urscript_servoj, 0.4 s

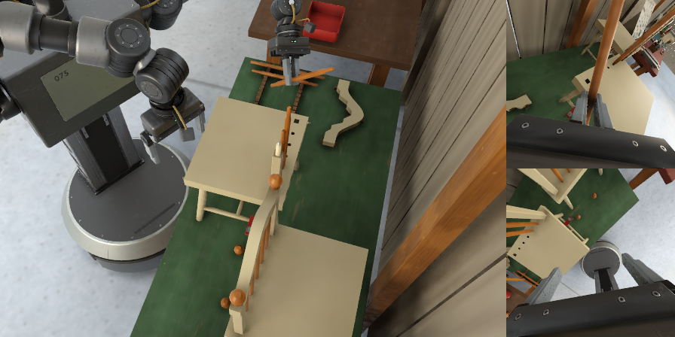R joints 155 -11 -134 89 -25 63 -157, 455 30 534, 0 0 -100, 0 -100 0, 110. L joints 59 113 -77 131 -16 13 -78, 385 460 343, 67 -47 -57, -34 -88 32, 13. Torso joints 555. Base. Camera 981 -229 1375, -38 34 -86, 66 75 1
servoj([2.7008, -0.1862, -2.3338, 1.5603, -0.4431, 1.1045, -2.7365]) # right
rq_move(0) # right
servoj([1.0310, 1.9739, -1.3511, 2.2789, -0.2862, 0.2190, -1.3533]) # left
rq_move(226) # left
set_torso([0.555])
set_base([0.000, 0.000, 0.0000])

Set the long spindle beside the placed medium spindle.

servoj([2.7001, -0.1867, -2.3342, 1.5593, -0.4430, 1.1049, -2.7368]) # right
servoj([1.0948, 1.8480, -1.2717, 2.2005, -0.1863, 0.3448, -1.4223]) # left
rq_move(255) # left
set_base([0.000, 0.000, -0.0001])
